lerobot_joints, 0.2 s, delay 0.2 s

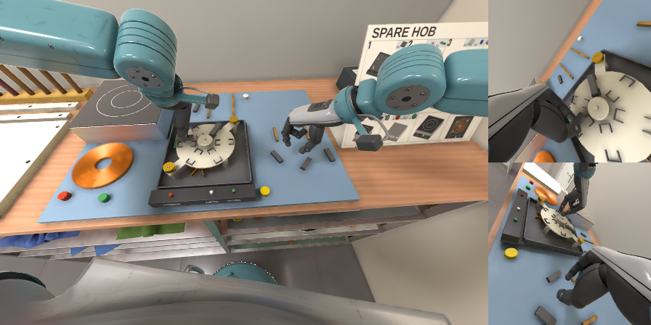R joints 122 46 -109 121 90 -43 17, 454 -85 76, 1 1 -100, 48 87 1, 12, tips 15 28 124, 15 66 125, 7 43 74. L joints 128 43 -109 126 79 -90 90, 446 203 87, -22 15 -96, -96 -23 18, 3, tips 16 -34 124, 16 -58 126, 7 -45 63. Torso joints 237. Base. Camera 168 9 390, 57 8 -82, 13 -99 0
{"right_j1.pos": 121.5, "right_j2.pos": 45.7, "right_j3.pos": -109.2, "right_j4.pos": 121.4, "right_j5.pos": 90.0, "right_j6.pos": -42.8, "right_j7.pos": 16.6, "right_grip.pos": 12, "right_thumb_x.pos": 15.1, "right_thumb_y.pos": 27.8, "right_thumb_z.pos": 124.1, "right_index_x.pos": 15.2, "right_index_y.pos": 66.0, "right_index_z.pos": 125.4, "right_middle_x.pos": 6.6, "right_middle_y.pos": 43.3, "right_middle_z.pos": 73.6, "left_j1.pos": 127.8, "left_j2.pos": 43.1, "left_j3.pos": -109.4, "left_j4.pos": 126.5, "left_j5.pos": 79.3, "left_j6.pos": -89.7, "left_j7.pos": 89.8, "left_grip.pos": 3, "left_thumb_x.pos": 15.6, "left_thumb_y.pos": -34.0, "left_thumb_z.pos": 123.9, "left_index_x.pos": 15.9, "left_index_y.pos": -57.8, "left_index_z.pos": 125.6, "left_middle_x.pos": 6.5, "left_middle_y.pos": -45.2, "left_middle_z.pos": 62.9, "t1.pos": 237.2, "forward.pos": 0.0, "left.pos": 0.0, "turn_left.pos": 0.0}

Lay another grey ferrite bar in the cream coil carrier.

{"right_j1.pos": 120.3, "right_j2.pos": 54.3, "right_j3.pos": -112.0, "right_j4.pos": 124.9, "right_j5.pos": 88.5, "right_j6.pos": -42.5, "right_j7.pos": 12.6, "right_grip.pos": 12, "right_thumb_x.pos": 15.0, "right_thumb_y.pos": 28.0, "right_thumb_z.pos": 123.9, "right_index_x.pos": 15.1, "right_index_y.pos": 65.7, "right_index_z.pos": 125.4, "right_middle_x.pos": 6.6, "right_middle_y.pos": 43.4, "right_middle_z.pos": 73.3, "left_j1.pos": 127.7, "left_j2.pos": 43.2, "left_j3.pos": -109.1, "left_j4.pos": 128.2, "left_j5.pos": 79.7, "left_j6.pos": -89.4, "left_j7.pos": 89.4, "left_grip.pos": 0, "left_thumb_x.pos": 16.6, "left_thumb_y.pos": -45.7, "left_thumb_z.pos": 120.2, "left_index_x.pos": 17.8, "left_index_y.pos": -45.9, "left_index_z.pos": 121.5, "left_middle_x.pos": 6.5, "left_middle_y.pos": -45.4, "left_middle_z.pos": 63.4, "t1.pos": 237.4, "forward.pos": 0.0, "left.pos": 0.0, "turn_left.pos": 0.0}
